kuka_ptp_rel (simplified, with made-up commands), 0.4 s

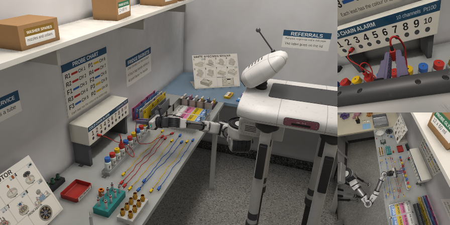R joints 70 70 -79 127 13 -60 -118, 842 -59 1051, 99 -1 -14, -1 -100 -2, 11. Torso joints 598. Base. Camera 18 1495 1934, 34 -84 -43, -93 -38 0

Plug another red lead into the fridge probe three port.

PTP_REL {A1 -4.38, A2 -4.11, A3 -3.76, A4 -6.89, A5 -8.32, A6 3.83, A7 1.53}
GRIP(0.0)
